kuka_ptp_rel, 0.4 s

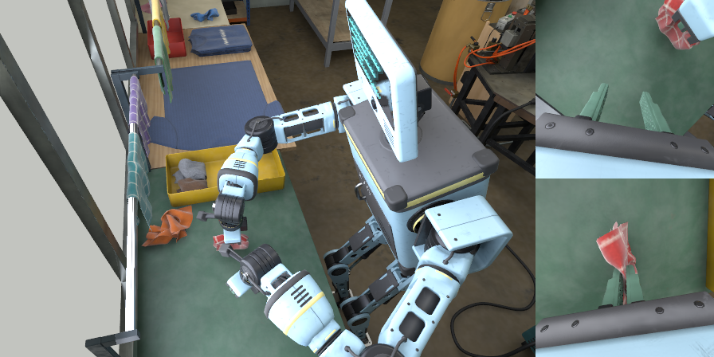R joints 100 10 -83 78 74 -103 73, 519 -47 112, -2 -20 -98, -11 -97 20, 7. L joints 103 43 -80 106 83 -75 3, 521 140 175, 18 -29 -94, -86 -51 -1, 51. Torso joints 445. Base. Camera 564 574 1086, -16 -64 -75, -97 22 2

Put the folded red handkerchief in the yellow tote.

R: PTP_REL {A1 3.02, A2 6.07, A3 4.00, A4 7.56, A5 3.93, A6 0.61, A7 -5.76}
R: GRIP(5.1)
L: PTP_REL {A1 0.15, A2 0.02, A3 0.08, A4 0.07, A5 0.06, A6 -0.10, A7 0.04}
